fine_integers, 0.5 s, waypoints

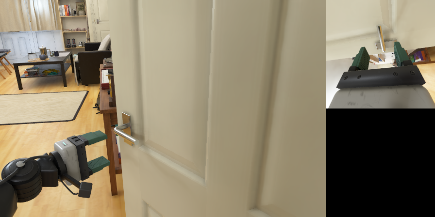R 657 -556 1041, 49 -87 0, 1 0 -100, 64. Camera 39 -589 1377, 91 -19 -36, -21 -98 -2
65659,-55621,104065,-5011,19260,-19301,6358

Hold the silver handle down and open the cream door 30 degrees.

65784,-55632,103964,-4992,19260,-19311,6358
